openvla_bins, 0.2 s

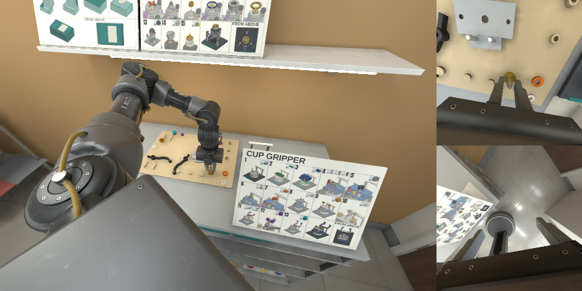R 538 142 230, 0 72 70, 72 48 -50, 110. L -35 106 745, 0 72 70, 99 11 -11, 22. Base. Head 44 44. Camera 638, 0 -72 -70

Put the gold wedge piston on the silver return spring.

128 128 128 128 128 128 255 128 128 129 128 128 128 52 128 128 128 128 128
